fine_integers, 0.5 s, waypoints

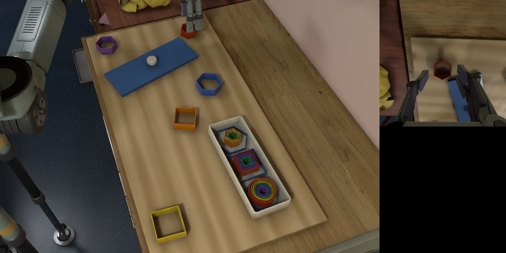R 729 234 980, 0 -1 -100, 3 -100 1, 62. Base. Camera 402 -672 1727, 21 56 -80, 94 -34 1
72918,23397,97964,31357,442,-3,6249,0,0,0

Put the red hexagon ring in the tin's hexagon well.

72782,23475,96204,31385,302,4,6249,-9,9,1
